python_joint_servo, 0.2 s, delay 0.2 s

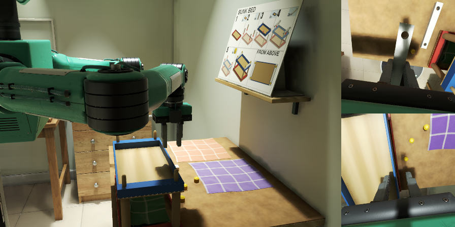R joints 92 47 -92 113 -89 89 -27, 531 -200 202, 0 0 -100, 100 5 0, 34. L joints 79 39 -78 126 86 -100 85, 438 123 198, 0 1 -100, -1 -100 -1, 23. Torso joints 627. Base. Camera 346 -995 518, 21 94 -26, 98 -22 0
right.servo_j([1.608, 0.820, -1.601, 1.968, -1.548, 1.558, -0.475])
right.gripper.move(0.034)
left.servo_j([1.379, 0.677, -1.356, 2.201, 1.499, -1.741, 1.490])
left.gripper.move(0.023)
torso.move(0.627)
base.move(0.000, 0.000, 0.000)

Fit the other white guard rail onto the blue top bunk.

right.servo_j([1.634, 0.699, -1.601, 1.855, -1.523, 1.568, -0.717])
right.gripper.move(0.038)
left.servo_j([1.380, 0.677, -1.354, 2.201, 1.501, -1.742, 1.491])
left.gripper.move(0.013)
